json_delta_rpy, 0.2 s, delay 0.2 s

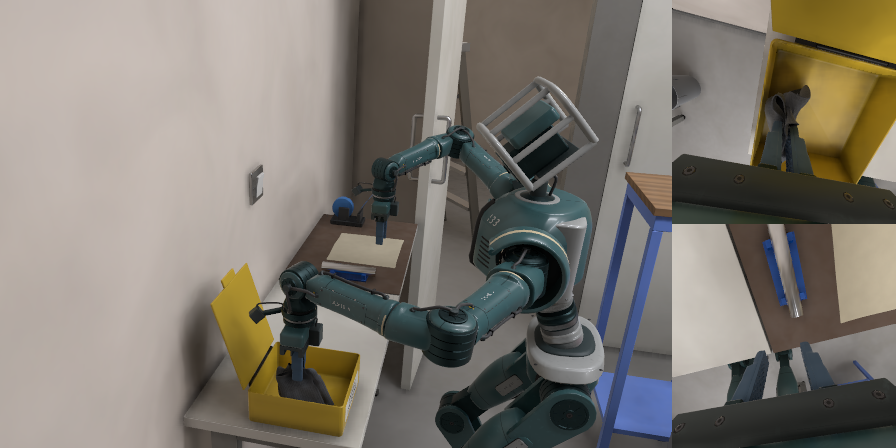R 430 -205 156, 0 1 -100, 1 -100 -1, 42. L 467 444 114, 0 1 -100, 5 -100 -1, 7. Base. Camera 145 1406 845, 24 -90 -37, -96 -27 3

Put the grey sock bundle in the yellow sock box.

{"left": {"position": {"x": 1.3, "y": -30.3, "z": -21.4}, "rotation": {"roll": 3.0, "pitch": 0.4, "yaw": 0.1}, "grip": 0.00}}
